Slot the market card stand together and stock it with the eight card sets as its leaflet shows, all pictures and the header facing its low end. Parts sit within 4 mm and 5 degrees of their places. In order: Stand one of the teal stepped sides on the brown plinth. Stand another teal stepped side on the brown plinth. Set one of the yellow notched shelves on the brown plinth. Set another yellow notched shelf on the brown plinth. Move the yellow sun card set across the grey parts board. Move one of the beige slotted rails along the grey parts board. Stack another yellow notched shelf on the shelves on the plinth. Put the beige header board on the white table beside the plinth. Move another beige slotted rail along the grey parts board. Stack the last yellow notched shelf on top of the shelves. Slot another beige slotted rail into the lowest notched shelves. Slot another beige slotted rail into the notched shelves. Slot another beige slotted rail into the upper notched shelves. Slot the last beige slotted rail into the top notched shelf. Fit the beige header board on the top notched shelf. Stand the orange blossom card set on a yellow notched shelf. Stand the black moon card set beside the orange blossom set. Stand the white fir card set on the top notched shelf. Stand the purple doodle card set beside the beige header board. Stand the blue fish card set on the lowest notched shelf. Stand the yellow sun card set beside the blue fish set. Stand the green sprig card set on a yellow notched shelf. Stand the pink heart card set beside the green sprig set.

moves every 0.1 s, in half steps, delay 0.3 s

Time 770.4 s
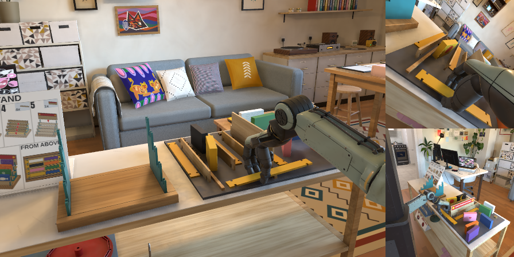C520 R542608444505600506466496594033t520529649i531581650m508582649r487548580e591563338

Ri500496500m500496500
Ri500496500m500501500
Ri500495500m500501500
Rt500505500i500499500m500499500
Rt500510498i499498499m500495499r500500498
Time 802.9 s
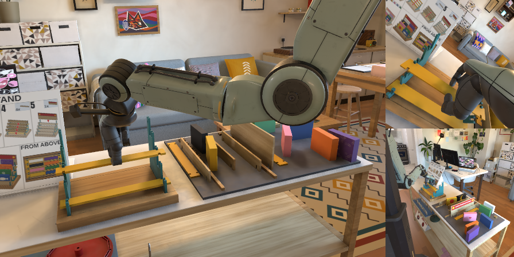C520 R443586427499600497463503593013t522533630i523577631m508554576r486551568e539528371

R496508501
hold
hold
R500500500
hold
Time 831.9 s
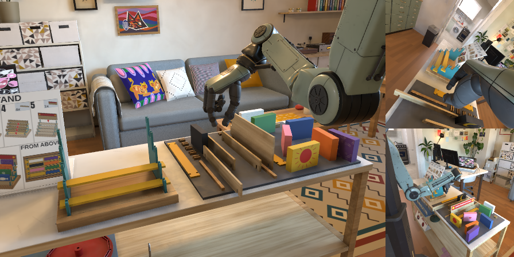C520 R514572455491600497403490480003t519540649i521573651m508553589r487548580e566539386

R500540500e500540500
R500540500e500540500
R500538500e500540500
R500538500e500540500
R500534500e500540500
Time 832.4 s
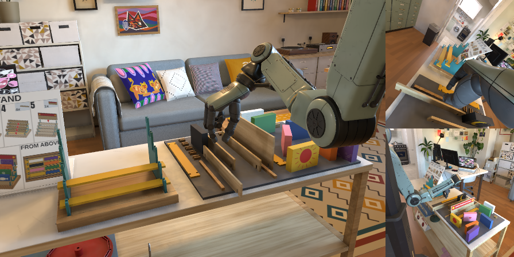C520 R514584455491600497403490480003t519540649i521573651m508553589r487548580e566550386

R500526500e499538502
R500512500e499522502
hold
hold
hold
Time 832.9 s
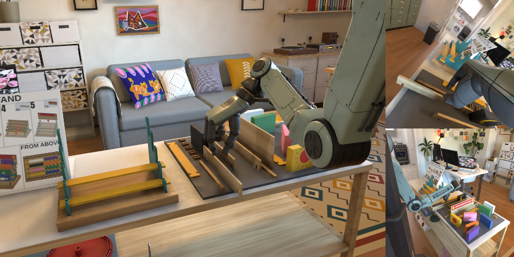C520 R514593455491600497403490480003t519540649i521573651m508553589r487548580e566560386

hold
Rt500499500i499502500
Rt500490502i499512502
Rt500473503i498529502
Rt500458500i498538500
Rt501463498i500538496
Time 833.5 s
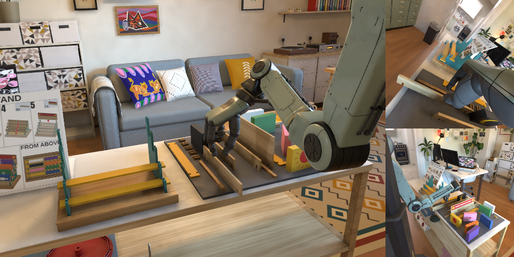C520 R514593455491600497403490480005t519539649i521574651m508553589r487548580e566560386

Rt500473496i500525496
Rt500486497
hold
hold
R483492514t500503501i500497501
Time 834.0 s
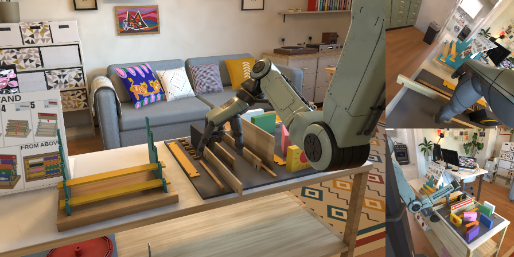C520 R514593455491600497403490480080t519489648i519625648m508553589r487548580e566560386

R464482531501498498500t500507501i500494501
R449472548501494496500t500510501i500491501
R437468559504492495500t500510500i500491500
R430464563504490493500t500510500i500495499
R430464563504490493500t500510500
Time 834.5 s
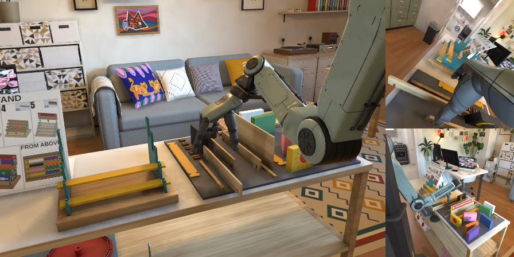C520 R508589461492600497403492478070t519494649i520615651m508553589r487548580e562557394

R430470563504490495500t500510500i500496499
R433480560504492495500t500510495i500493499
R446500549503494497500t501511488i500490495
R463520535502496499500t502510484i500490490
R480532517i501491485
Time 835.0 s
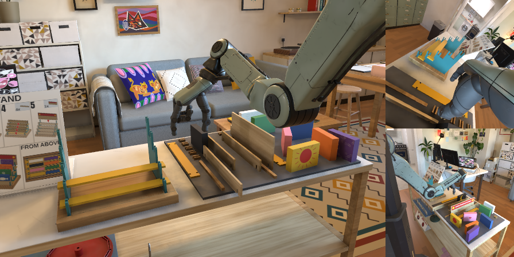C520 R490582477499600499405499469052t519509649i520607650m508553589r487548580e551546412

R494534505502500501500t501506491i502491485
R500522500t501507495i502491491
Ri500500502
Rt500507498i499500504m500500498r500501498
Rt500498500i501499498m500500501r500501500
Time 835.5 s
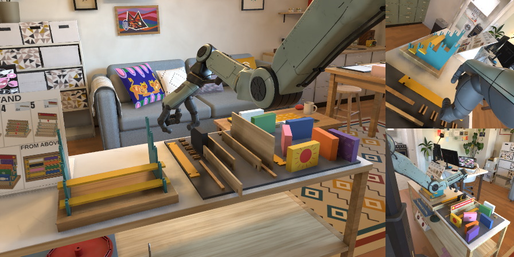C520 R483588484501600500406501467027t522524630i522588631m508553589r487548580e544537421

Rt500499500i501498495m500500501r500500501
Rt500499500
Rt500499500i500499499
Rt500501500i500496500m500500499r500500499
Ri500499500m499500500r500500499
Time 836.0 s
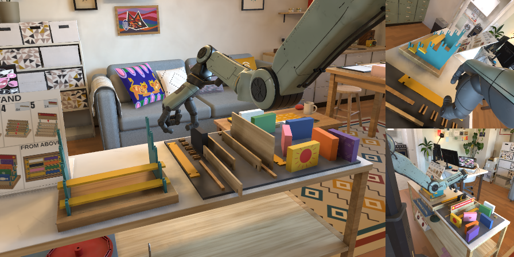C520 R483588484500600500406500467024t522527628i522587630m508553590r487548580e545538420

Ri500499500
Rr500500501
hold
Rm501500500
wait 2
R501518498501500498500
R501538498
R500548500
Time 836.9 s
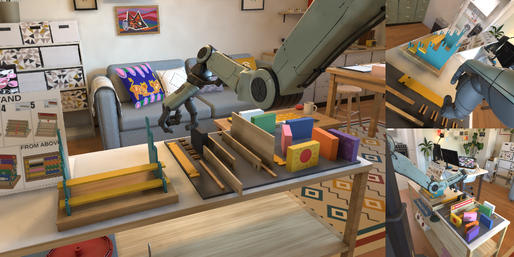C520 R483588484500600500406500467022t522528628i522585630m508553590r487548580e545538420

R500548500
R500550500
R500550500
R500548500
R500546500
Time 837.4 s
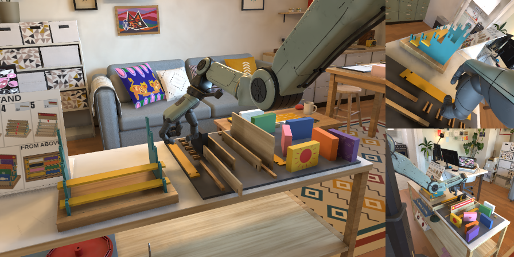C520 R483601483502600500406501467022t522528628i522585630m508553590r487548580e544538420

R500538500
R501526498
R501512498
hold
hold
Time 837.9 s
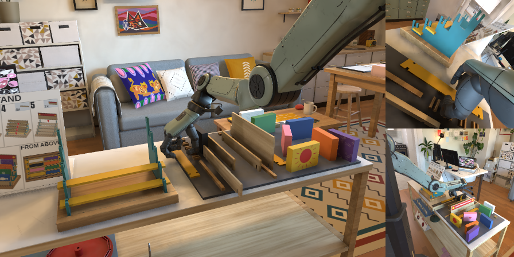C520 R483612483501600500406501467022t522528628i522585630m508553590r487548580e544536422

Rt500501500i500499500
Rt500505500i500495500
hold
Ri500495500
Ri500495500
Rt500501500i500495500
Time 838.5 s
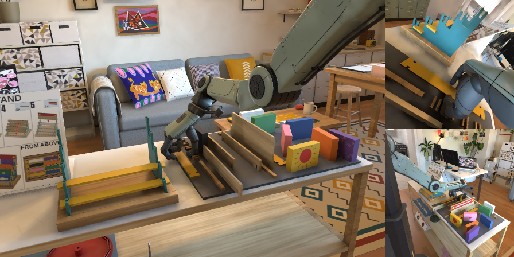C520 R483612483501600500406501467016t522531629i523581630m508553590r487548580e544536422

Rt500502500i501495500
Rt500500499i500498499r500500499
Rt501505497i501495497m500500497r500500497
Rt501510496i501491495m500499496r500500496
Rr500500496
Rt501511496i502488495m500500496r500500496
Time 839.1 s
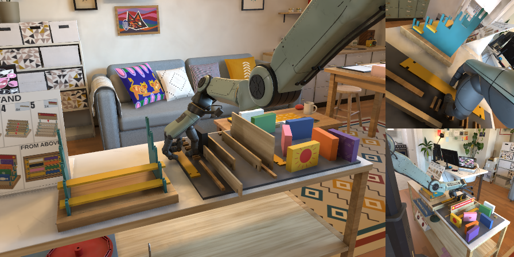C520 R483612483501600500406501467013t522532629i523577630m508553589r487548579e544536422

Rm500500496r500500497
Rm500500496r500500497
Rm500500496r500501497
R500500500
R500492500m500500496r500501497
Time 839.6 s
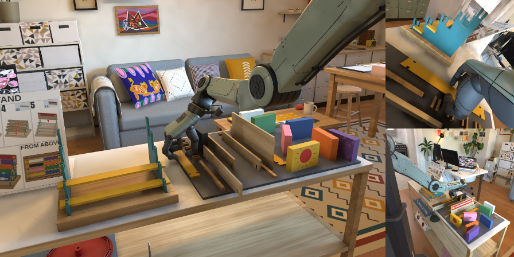C520 R483612483501600500406501467012t522533629i523577630m508552582r487548573e544536422

R500480500
R500466500m500501497r500501497
R500458500
R500460500
R500468500m500501499r500501499
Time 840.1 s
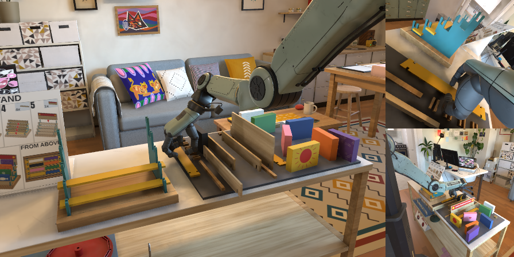C520 R483608483501600500406501467012t522533629i523577630m508553577r487550569e544537421

R500482500
hold
hold
hold
R498474499500506500500
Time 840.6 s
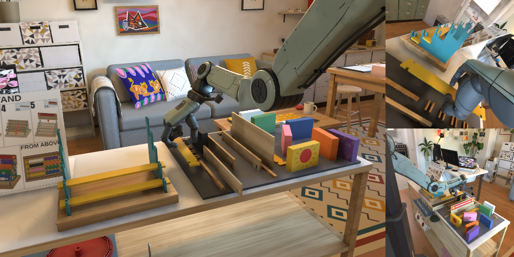C520 R483601483501600500406501467013t522533630i523577630m508554575r486551567e545538420

R498448499500512500500
R495428494500520500500
R493414490498528499500
R488406484498536499500
R481408478498542499500
R470410468498546499500
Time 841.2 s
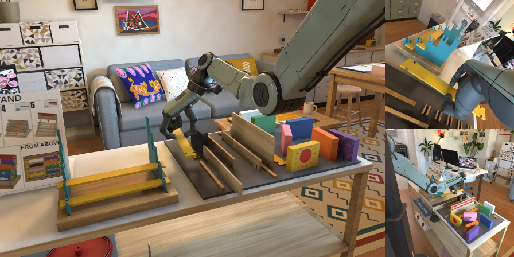C520 R482588483501600500402501478013t522533630i523577630m508554575r486551567e546542416

R460414457498550499500
R452426444498552501500
R444440436498552501500
R437460430498552499500
R434474427498554499500
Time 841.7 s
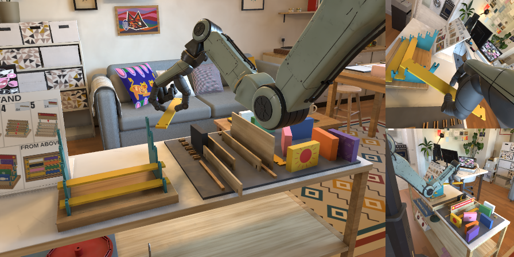C520 R474563474501600499402501522013t522533630i523577630m508554575r486551567e542547406

R431486422496554499500
R429496421498552499500
R429506421499548498500
R431516422499544498500
R438532432498538499500
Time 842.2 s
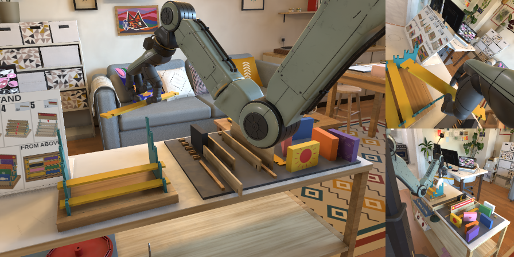C520 R456555453499600496427502568013t522533630i523577630m508554575r486551567e532549391

R451546446498532499500
R469550464498524499500
R485550481500516500500t501512494i502489496
R494544492500510500500
R499538498
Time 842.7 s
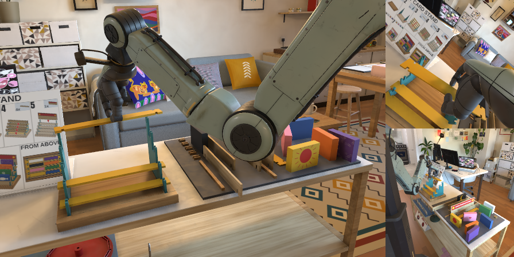C520 R440563435499600495457504590013t523533630i523577630m508554575r486551567e524549380

R501526498
hold
hold
hold
hold
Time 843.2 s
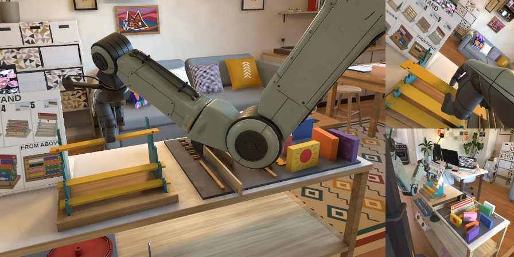C520 R439573433499600495463505593013t523534629i523578631m508554575r486551567e526551378

R501504502505500506500
R503508503508502509500
R503508505507500506500
R500506506
R498506508
R498506508
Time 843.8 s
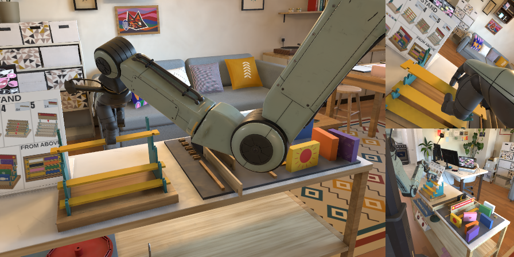C520 R439574434495600499463500593013t523534629i523578631m508554575r486551567e529553377

R501506504
R503506503500502500500
R503508503
R504508501
R504508501
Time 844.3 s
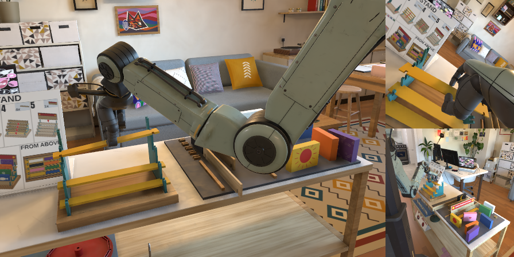C520 R439576435495600499463499593013t522534629i524578632m508554575r486551567e530553377

R501508502
R499512502
R496514501
R496516501
R496516501
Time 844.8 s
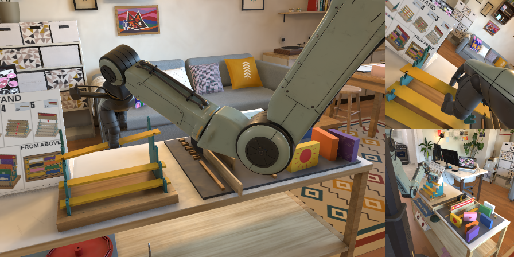C520 R439577436494600499463498593013t523534629i524578631m508554575r486551567e530553377

R498518501
hold
hold
R503522505494500513500t500510496i502488495
R505526506491502524500
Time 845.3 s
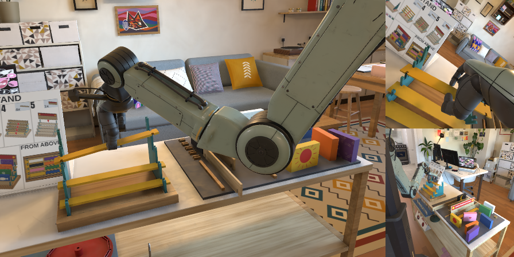C520 R438578436494600500463498593013t523534628i524578631m508554575r486551567e530553377

R505528504493502517500
R501530502
R500524500
R502526501
R502528501
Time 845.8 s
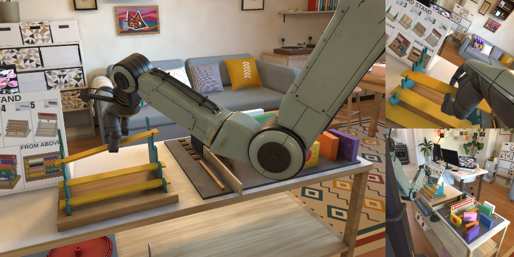C520 R438580436482598496464497593013t523533628i524577630m508554575r486551567e536556376

R504526501
R502532499
R502538499
R502542499
R502544499
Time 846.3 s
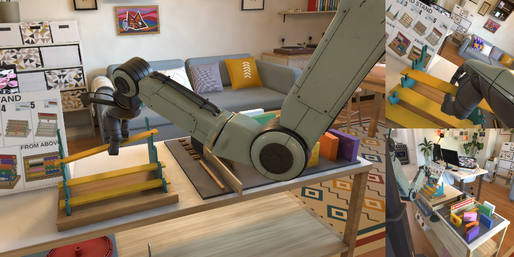C520 R438582436482598497464496593013t523533628i524577630m508554575r486551567e536556375

R502544499
hold
R502544499
hold
Rt500508497i501492497
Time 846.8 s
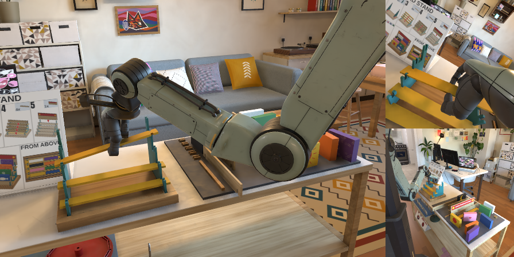C520 R438582436483599499464495593013t523533628i524577630m508554575r486551567e536556375

Rt500503499i500497499
Rt500500499i500500501
Rt500499499i500501500
Ri500501500
Rt500499499i500501499
Rt500498500i500503500
Rt499495500i499506500m500499504r500498503
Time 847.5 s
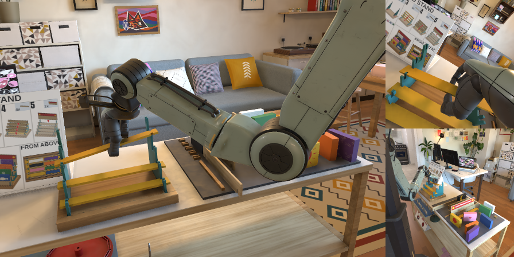C520 R438582436484599499464495593016t523531629i524578630m508554575r486551566e535556375

Rt499495500m500498508r500498509
Rm500499510r500498509
R506536493t500501500m500499508r500499515
R506522495m500500506r500500514
R505504497r500501513
R504486501t500501500r500502510
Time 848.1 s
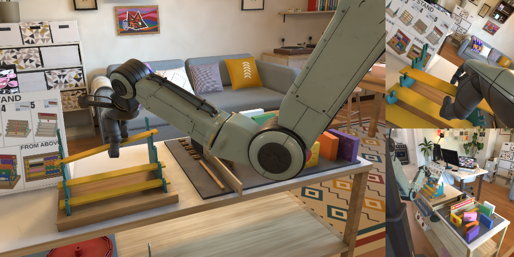C520 R438582436484599499464495593024t522525629i523584630m508552584r486549571e535556375

R501470502
R502474501m500500501r500500499
Rr500499494
R500500500r500499494
Rr500500496
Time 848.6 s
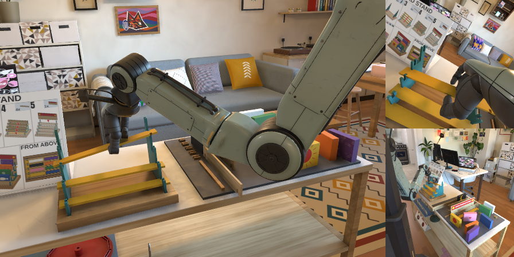C520 R438578436483598496464498593021t522528629i523584630m508552589r486549587e535555376

Rr500500498
hold
Rt500500502i499502503m500500501
Rt500494510i500510512m499501513
Rt501479519i501525519m498514538
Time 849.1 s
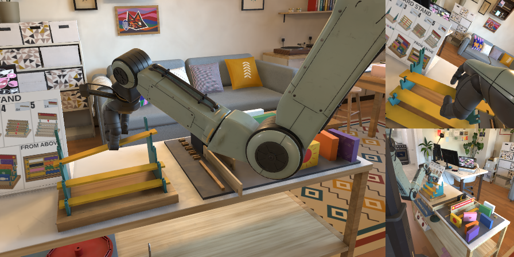C520 R439578436482598495464498593021t522528629i523584630m508552590r486549580e535555376

Rt500471517i505533514m499549554
Rt498469508i508527505m501563544
Rm501553522
Rt498491499i504504500m501537507
Rt498496499m501517500
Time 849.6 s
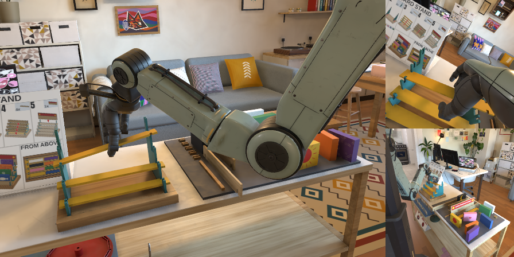C520 R438576436482598496464497593073t523503649i525616650m506574635r486548580e534555376

Ri501501500m501509500
Ri500501500
R499494498501500498500t500501501i500497501m500498500
R494480498504500487500t500505501i500492501m500494500
R490462499508498471500t500508501i500490500m500491500
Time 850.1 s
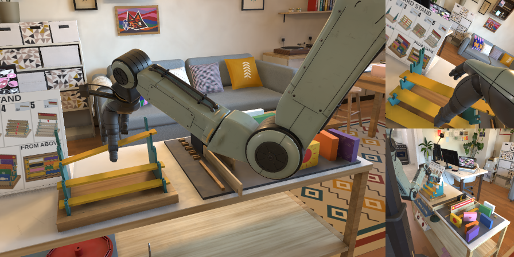C520 R439578436482598495464498593115t519488648i531625649m508626650r486548580e535555376

R479456494511498462500t500511501i500492499m500490500
R469460491510498459500t500509500i500495498m500490500
R474484490506498471500t500507500i500495499m500489500
R483508493504500485500t500504499i500493500m500489500
R494512498t500503498i500491500m500489500
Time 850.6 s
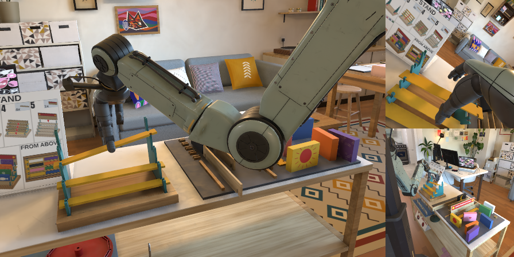C520 R436570435505600502463500593098t519497649i531612650m508615650r486548580e519546378

Rt500506499i500490500m500489500
Rt500508500i500489500m500489500
Rt500510500i500489500m500489500
Rt500511500i500489500m500495500
Rt500511500i500495500m500495500
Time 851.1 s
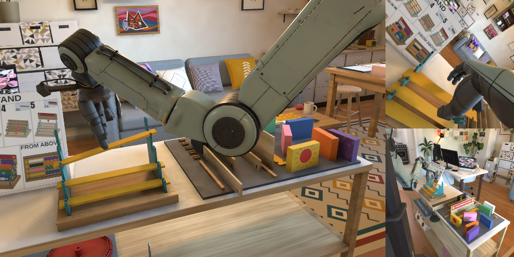C520 R434570434516599504463502593076t520505649i531602650m508599650r486548580e515544378

Rt500510500i500496500m500497500
Rt500501500
Rt500506499i500494499m500495499r500500498
Rt500501500i500499500m500499500r501500500
Rt500501500r500500501
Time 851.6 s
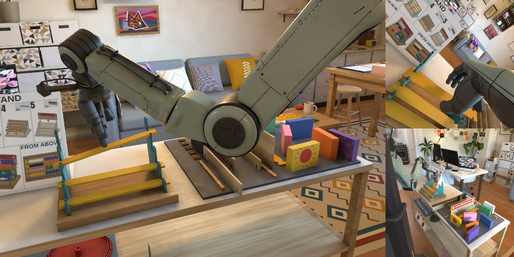C520 R434570434515599504463501593046t520522649i531588650m508587650r486548580e515544378

Rt500506500i500498500m500498500r500500499
Rt500502500i500501500m500501500r499500500
hold
Rr500500501
hold
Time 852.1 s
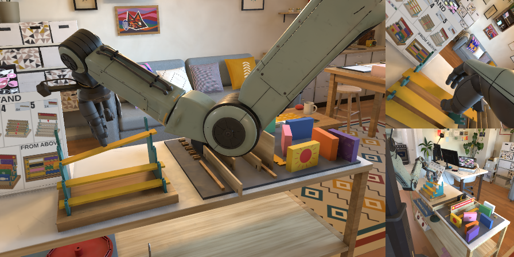C520 R434570434515599504463501593039t520526649i531585650m508584650r487548579e515544378

hold
R498518499501500498500
R498536499501500496500
R500536500
R500526500
hold
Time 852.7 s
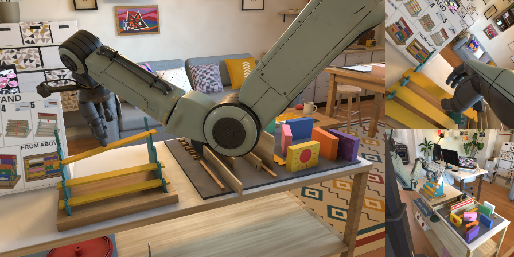C520 R434573434516599505463502593041t519526649i531587650m508586650r487548579e516544378

hold
R500500500
Rt500504500i500497500m500496500
Rt500505500i500495500m500495500
Rt500505500m500495500
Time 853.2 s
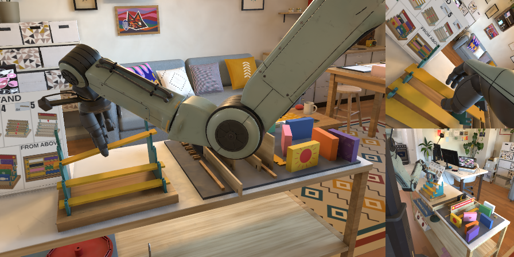C520 R434577434517598505463502593041t519526649i531587650m508586650r487548579e516545377

Rt500504500i500495500m500495500
Rt500499500i500495500m500495500
Ri500495500m500495500
Ri500495500m500495500
Ri500495500m500500499
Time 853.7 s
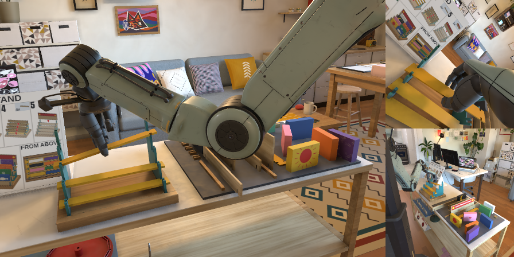C520 R434577434517598505463502593030t520530649i531580650m508580650r487548579e516545377

Rt500505499i500499499m500498499
Rt501511498i499498499m500496498r500500497
Rt501514497i499495498m499494498r500500496
hold
Ri499493498m499493498r500500497
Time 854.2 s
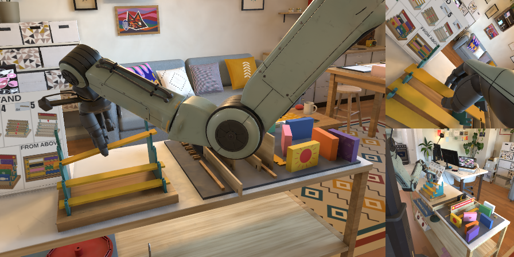C520 R434577434517598505463502593027t520530648i531577650m508577650r487548579e516545377

Rm500493498r500500497
Rr500500497
Rr500501497
Rr500501497
hold
R500498500499500504500r500501497
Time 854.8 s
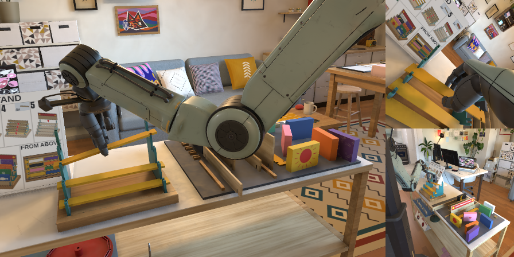C520 R434577434517598505463502593026t520531648i530576650m508576650r487549573e516545377

R502498499498500506500
R502496499500500506500
R502494501501500504500r500502499
R502494501501500504500
R502494501
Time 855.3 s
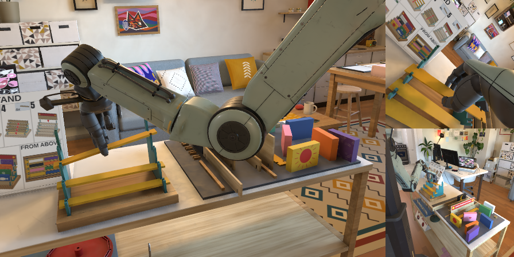C520 R434577434514599504463501593026t520531648i530576650m508576650r486550568e518546377

hold
hold
R502498501498500508500
R504498501494500513500
R506498502494500515500
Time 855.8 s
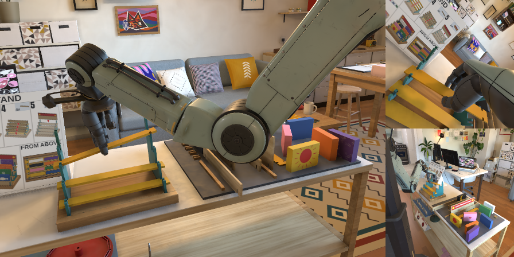C520 R434577434512599505463500593026t520531648i530576650m508576650r486552568e519547377

R506500502494500513500
R504498501495500509500
R500496500498500508500
R502496501t499512498i500494499
R502496501499502504500
